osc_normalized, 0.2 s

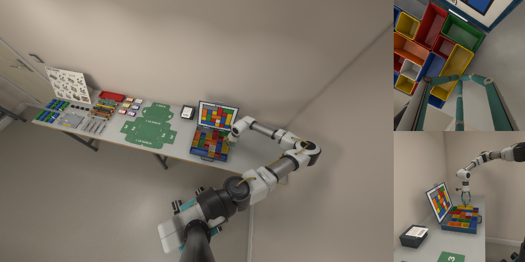R 347 -472 916, 3 1 -100, -64 -77 -3, 0, tips 0 -7 199, 4 3 199, -4 3 199. Base. Head -25 60. Camera 35 -41 1979, 45 -21 -87, -43 -90 -1

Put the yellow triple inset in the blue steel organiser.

[-0.002, -0.005, -0.025, 0.004, 0.000, 0.000, 0.80, 0.000, 0.000, 0.000, 0.000, 0.000, 0.000, 0.000, 0.000, 0.000, 0.000, 0.000, 0.000, 0.000, 0.000]
